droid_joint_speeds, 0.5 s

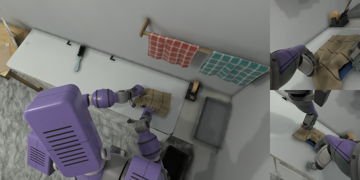R joints 17 19 -37 120 -9 -78 43, 376 -71 814, 0 3 -100, 100 -1 -1, 46, tips 15 17 125, 21 77 125, 4 78 126, -12 78 121. L joints 59 30 -72 95 16 -52 59, 498 18 811, 5 -13 -99, -96 27 -9, 11, tips 16 -36 123, 20 -63 125, 4 -61 125, -12 -57 121. Torso joints 484. Base. Camera 144 -190 1965, 30 21 -93, 39 -92 -8

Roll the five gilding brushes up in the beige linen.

[-0.03, 0.06, 0.04, 0.01, 0.04, 0.05, -0.01, 0.52, 0.000, 0.000, 0.000, 0.000, 0.000, 0.000, 0.000, 0.000, 0.000, 0.000, 0.000, 0.000, 0.00, 0.00, 0.00, 0.00, 0.00, 0.00, 0.00, 0.83, 0.000, 0.000, 0.000, 0.000, 0.000, 0.000, 0.000, 0.000, 0.000, 0.000, 0.000, 0.000, 0.000, 0.000, 0.000, 0.000]
